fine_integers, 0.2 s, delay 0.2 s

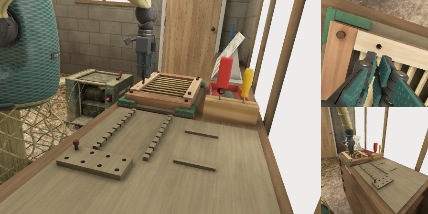R 587 -33 118, 0 0 -100, 21 98 0, 8. Base. Camera 693 -976 344, -3 93 -36, 100 6 7
58678,-3281,11811,-3298,-31229,-61,758,0,0,0

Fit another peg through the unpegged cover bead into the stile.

56278,-2740,10657,-3288,-31218,-60,0,-14,3,0
